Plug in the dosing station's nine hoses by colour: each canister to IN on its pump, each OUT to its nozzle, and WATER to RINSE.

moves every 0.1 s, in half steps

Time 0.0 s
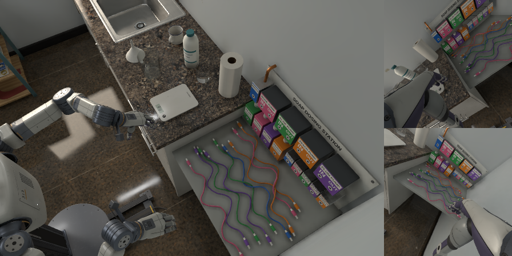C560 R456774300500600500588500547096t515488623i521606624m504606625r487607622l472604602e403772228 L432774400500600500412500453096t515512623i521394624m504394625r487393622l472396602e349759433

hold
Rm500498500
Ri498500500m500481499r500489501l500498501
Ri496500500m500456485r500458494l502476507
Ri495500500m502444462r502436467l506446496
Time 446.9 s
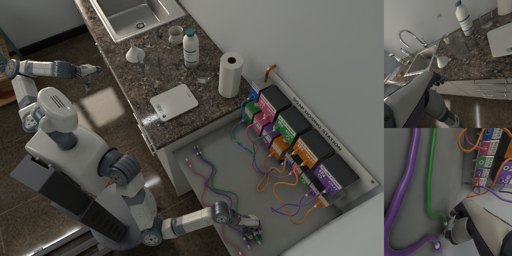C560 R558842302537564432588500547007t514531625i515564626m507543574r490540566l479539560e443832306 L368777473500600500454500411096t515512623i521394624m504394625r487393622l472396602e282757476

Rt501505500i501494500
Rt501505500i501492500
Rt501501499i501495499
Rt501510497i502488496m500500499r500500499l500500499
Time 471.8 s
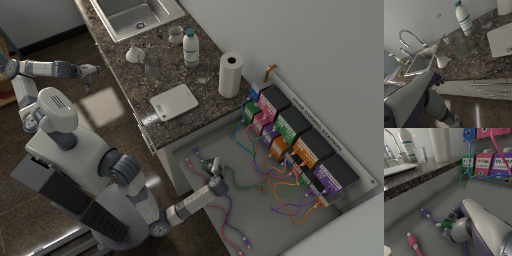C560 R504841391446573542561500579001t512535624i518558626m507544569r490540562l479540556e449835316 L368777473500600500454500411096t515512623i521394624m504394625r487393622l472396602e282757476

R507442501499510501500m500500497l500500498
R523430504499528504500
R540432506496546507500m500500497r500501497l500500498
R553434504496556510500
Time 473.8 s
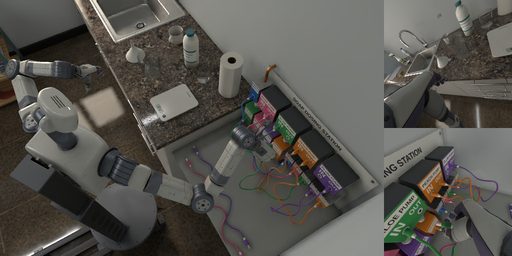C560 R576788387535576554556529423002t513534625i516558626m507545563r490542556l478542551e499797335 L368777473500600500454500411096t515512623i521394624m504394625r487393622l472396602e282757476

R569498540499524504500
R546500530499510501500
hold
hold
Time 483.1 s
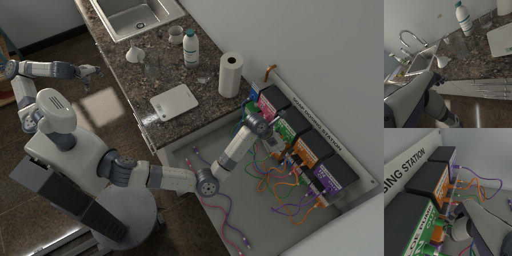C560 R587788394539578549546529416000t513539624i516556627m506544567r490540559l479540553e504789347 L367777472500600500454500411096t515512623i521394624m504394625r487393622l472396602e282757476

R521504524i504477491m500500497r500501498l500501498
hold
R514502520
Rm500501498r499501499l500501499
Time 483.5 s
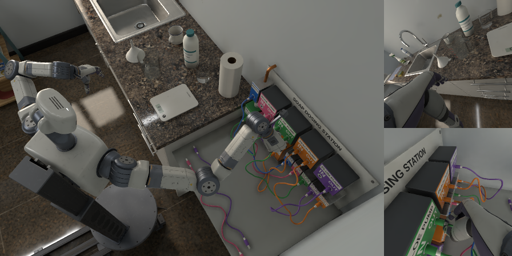C560 R588788394539578548545529416000t513540623i516557627m506544565r491541557l479541552e504788349 L367777472500600500454500411096t515512623i521394624m504394625r487393622l472396602e282757476

hold
hold
Rr500501499
hold
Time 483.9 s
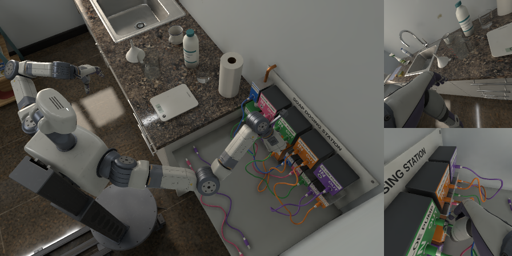C560 R588788395539578548545529416000t513540623i516558627m506545563r490542556l478542551e504788349 L367777472500600500454500411096t515512623i521394624m504394625r487393622l472396602e282757476

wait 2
R509504514
R503504505
R499504499
R496502496
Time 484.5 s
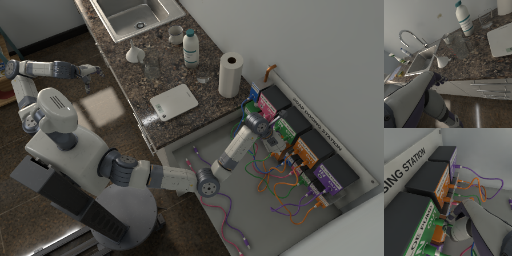C560 R587788394539578549546529416000t515540623i517556627m506545563r490542556l478542551e504789347 L368777473500600500454500411096t515512623i521394624m504394625r487393622l472396602e282757476

R497500497
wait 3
R499498499
Rr500501500
Rt501508497i501486494m500500502r500500502l500499501
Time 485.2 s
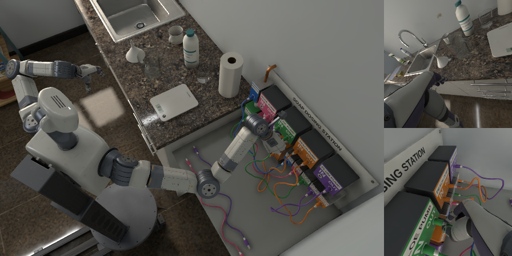C560 R587788394539578549547530417000t516539624i518555627m506545563r490543556l478542551e504790346 L368777473500600500454500411096t515512623i521394624m504394625r487393622l472396602e282757476

Rt500496500i499501498m500499507r500499503l501498506
Rt499488501i497512499r500498508l501498505
Rt499487501i498514499m500500506r500499505l500499504
Ri498513500m500501504
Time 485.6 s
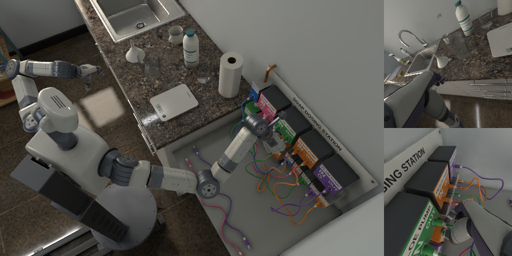C560 R587788394539577549547530417005t515532624i516560625m506544569r490541561l479539556e504790345 L368777473500600500454500411096t515512623i521394624m504394625r487393622l472396602e282757476

Ri499505500m500500502r500500502l500500502
Rt500499500m500500502
R499498499501500499500m500500502r500500502
R488484487507504490500m500500502r500500502l500500502
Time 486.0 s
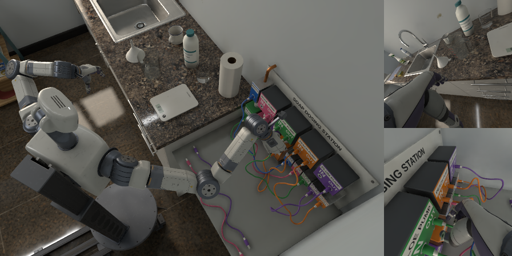C560 R587788393540577550547530417016t515525625i515569625m506544573r490541564l478539558e504790345 L368777473500600500454500411096t515512623i521394624m504394625r487393622l472396602e282757476

R473470476512504481500
R443468471514496475500r500499501
R414478474513482477500e459566434
R389504486508464485500l501500500e446584444
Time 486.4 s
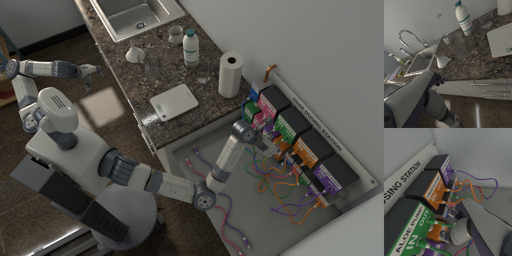C560 R577782389549566557554529421016t515525625i515569625m506544574r490540566l478539559e499798334 L368777473500600500454500411096t515512623i521394624m504394625r487393622l472396602e282757476

R378528498501450493500e437588454
R379546510497442495500e430586461
R379554515497440495500e425584467
R381562519497440495500e418580469
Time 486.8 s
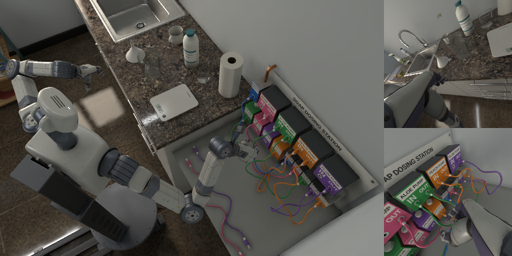C560 R555788390531564570578526442016t515525625i515569625m506544574r490540566l479539559e485816326 L368777473500600500454500411096t515512623i521394624m504394625r487393622l472396602e282757476

R384564522498442493500e413570468
R385568523497444492500
R387570522498444490500
R388572523497444489500
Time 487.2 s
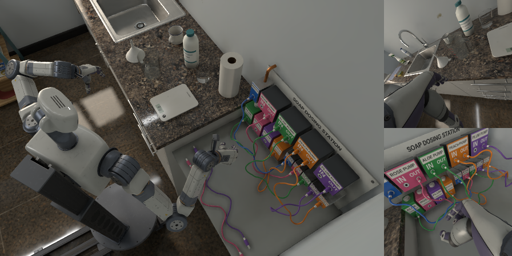C560 R527803396503565576596518481016t515525625i515569625m506544574r490540566l479539559e466829319 L368777473500600500454500411096t515512623i521394624m504394625r487393622l472396602e282757476

R388574523498446487500
R389572525496448486500
R387572525495448485500
R389568525495450482500
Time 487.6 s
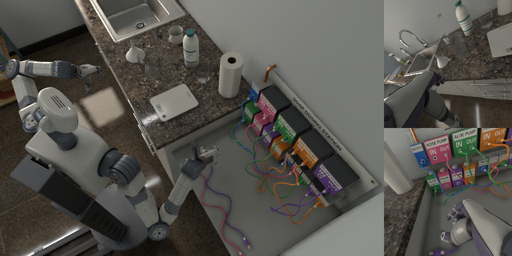C560 R506816400484567572599510513016t515525625i515569625m506544574r490540566l479539559e446834311 L368777473500600500454500411096t515512623i521394624m504394625r487393622l472396602e282757476

R397568526495454482500
R433568521495468488500
R475566516497484492500
R500546508
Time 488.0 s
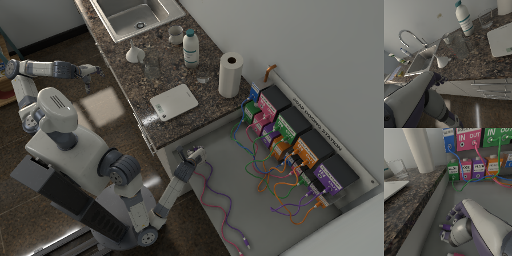C560 R489832405473573563592500539016t515525625i515569625m506544574r490540566l479539559e433834306 L368777473500600500454500411096t515512623i521394624m504394625r487393622l472396602e282757476

R503520503500498500500
hold
hold
hold
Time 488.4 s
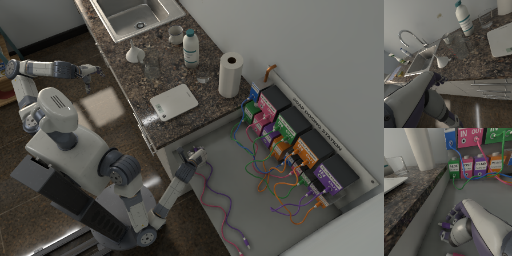C560 R489834406472573563592500540016t515525625i515569625m506544574r490540566l479539559e433834306 L368777473500600500454500411096t515512623i521394624m504394625r487393622l472396602e282757476

hold
hold
R509512505497498500500
R516526509496496499500
R516534509496496499500
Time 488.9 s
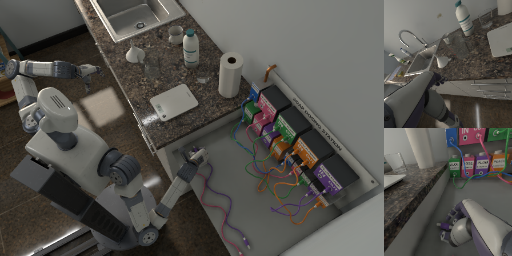C560 R491838407472574561591500542016t515525625i515569625m506544574r490540566l479539559e434834306 L368777473500600500454500411096t515512623i521394624m504394625r487393622l472396602e282757476

R512530505499498499500
R504522501
R500514500
hold
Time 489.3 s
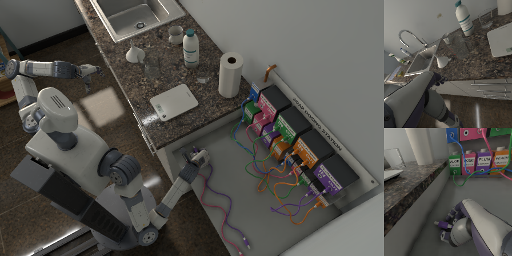C560 R492841407472574561591500542016t515525625i515569625m506544574r490540566l479539559e434834307 L368777473500600500454500411096t515512623i521394624m504394625r487393622l472396602e282757476

R500504500
hold
Ri500499500
hold
Rt499500500
hold
Rt498500500
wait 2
R499504501t499506500i500494500
R499506504
Ri500494500
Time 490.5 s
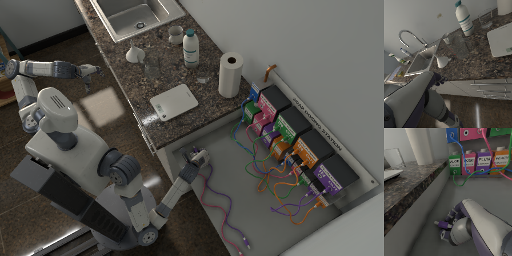C560 R492841407472574561591500542013t516527625i515566626m506544574r490540566l479539559e434834307 L368777473500600500454500411096t515512623i521394624m504394625r487393622l472396602e282757476

Rt499506500i500494500
Rt498506500i500494500
Rt499506500i501493500
Rt499507499i501492499
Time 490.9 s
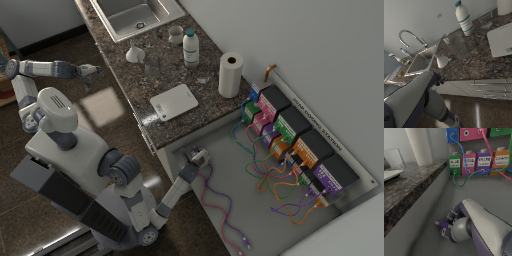C560 R492841407472574561591500542005t516533625i516561627m506544574r490540566l479539559e434834307 L368777473500600500454500411096t515512623i521394624m504394625r487393622l472396602e282757476

Rt499505498i501494498
Rt499509497i501490497m500500498r500501498l500500498
R500504500t499510496i501489496m500500497r500500497
R500496500t499512496i501487496l501500497
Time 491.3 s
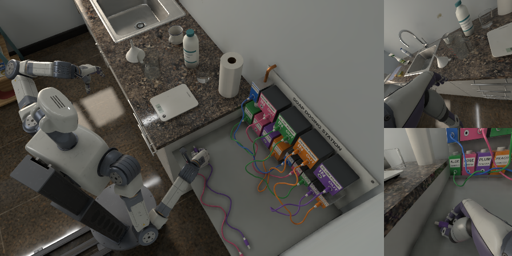C560 R492841407472574561591500542003t516534625i516560626m506544573r490541564l479539558e434834307 L368777473500600500454500411096t515512623i521394624m504394625r487393622l472396602e282757476

R500486497m500500497r500500497
R499478489t500510498i502489497m500500497r500500497l501500498
R501476474t500508499i501492498m500500497r500500497l500500498
R506482449t500507499m500500497r500501498
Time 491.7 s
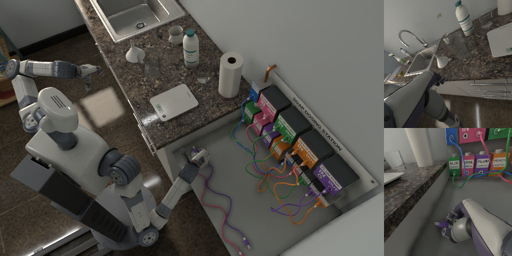C560 R492838405472574561591500542003t515533625i516559626m506544569r490540561l479539555e435833305 L368777473500600500454500411096t515512623i521394624m504394625r487393622l472396602e282757476

R509486427t500508498l500501499
R510492417
R508498416
R508506416
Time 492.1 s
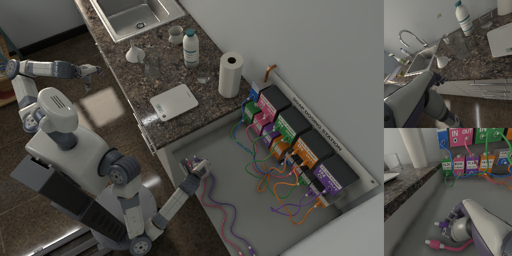C560 R493836389472574561591500542003t515533625i515560626m506544567r491541560l479540554e428826294 L368777473500600500454500411096t515512623i521394624m504394625r487393622l472396602e282757476

R508512419
R507516442
R504516466
R502512486
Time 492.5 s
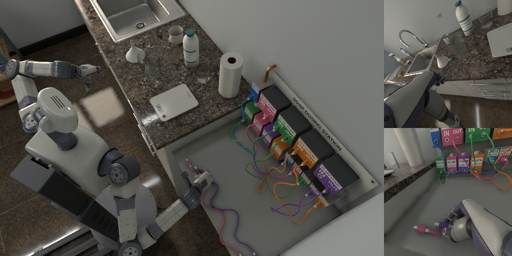C560 R494839377472574561591500542003t514534625i515560626m506544567r491541560l479540554e421820288 L368777473500600500454500411096t515512623i521394624m504394625r487393622l472396602e282757476

R501508496
hold
hold
hold
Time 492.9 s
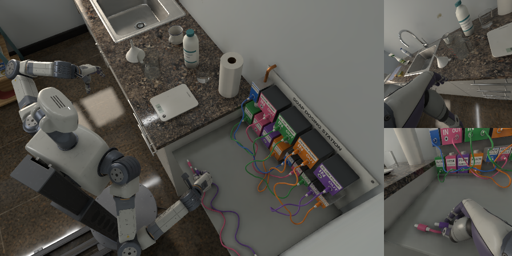C560 R495840376472574561591500542003t514534625i515560626m506544567r491541560l479540554e421820288 L368777473500600500454500411096t515512623i521394624m504394625r487393622l472396602e282757476

hold
hold
R499502501
R500504500
R500506500m500499501r499500501l500500501
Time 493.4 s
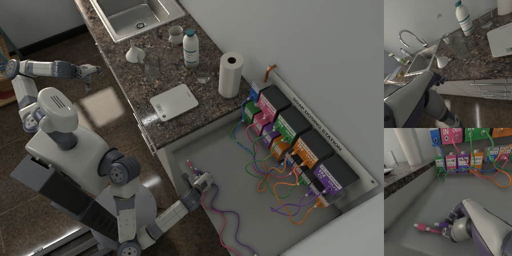C560 R495840376472574561591500542003t514534625i515560626m506544567r491541560l479540554e421820288 L368777473500600500454500411096t515512623i521394624m504394625r487393622l472396602e282757476

Rt501507498i501493498
R500506500
Rt501506498m500500501r500500501
Ri501493498m500500501l500499501
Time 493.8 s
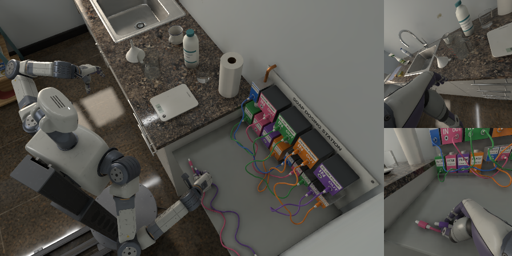C560 R495841376472574561591500542003t515534625i515560627m506543569r490541561l479540555e421821289 L368777473500600500454500411096t515512623i521394624m504394625r487393622l472396602e282757476

Rm500500502r500500501
Rr500500501
hold
Rr500500501l501500501
Rt500505499
R500498500
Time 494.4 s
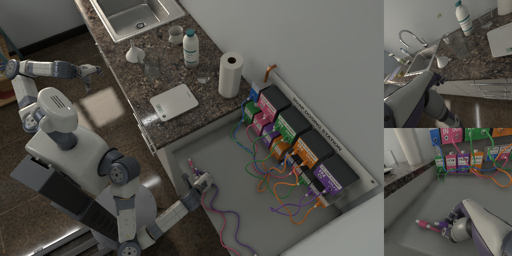C560 R495841376472574561591500542003t516534625i515560627m507543570r490541563l479539557e421821289 L368777473500600500454500411096t515512623i521394624m504394625r487393622l472396602e282757476

R500492500
R499490499
R497490495
R495496493
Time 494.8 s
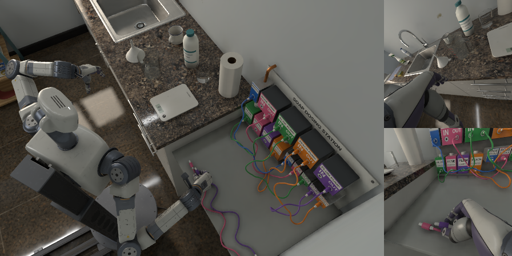C560 R494839376472574561591500542003t515533625i515560626m507543570r490541563l479539557e421820288 L368777473500600500454500411096t515512623i521394624m504394625r487393622l472396602e282757476

R494502492
R495504493
R498506496
R499506499
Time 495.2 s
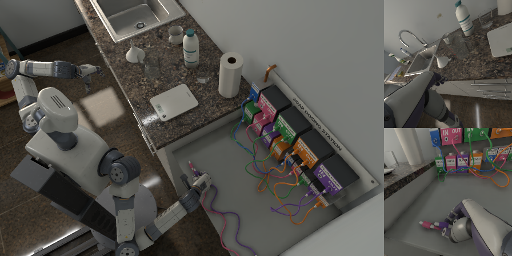C560 R493840375472574561591500542003t515533625i515560626m507543570r490541563l479539557e419819288 L368777473500600500454500411096t515512623i521394624m504394625r487393622l472396602e282757476

R500506500
R500506500
R500506500
hold
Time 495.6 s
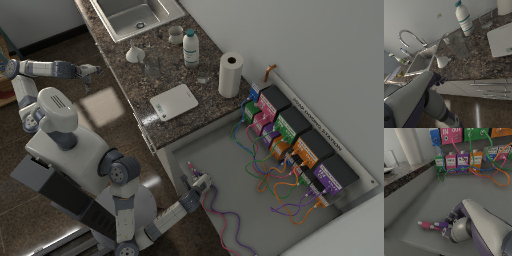C560 R493841375472574561591500542003t515533625i515560626m507543570r490541563l479539557e419820288 L368777473500600500454500411096t515512623i521394624m504394625r487393622l472396602e282757476

hold
hold
hold
R500504500t501510497i502490497
Rt501516495i503483494m500500499r500500499l500501499
